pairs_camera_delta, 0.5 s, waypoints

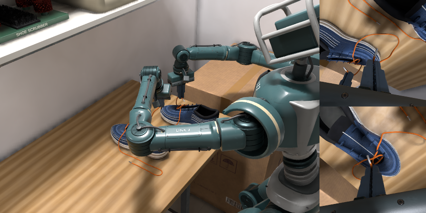R 97 -51 1427, 4 82 58, -91 27 -32, 2. L 6 -11 1314, 18 52 84, -97 -5 24, 3. Base. Camera 919, -3 -82 -57

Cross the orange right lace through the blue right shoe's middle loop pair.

R: position x=+0 y=+14 z=+2 rotation rx=-0.1 ry=+0.6 rz=+0.3 grip=-2 | L: position x=+9 y=+22 z=+0 rotation rx=+11.1 ry=+2.2 rz=-3.8 grip=-3 | base forward=+0 left=+0 turn_left=+0.0
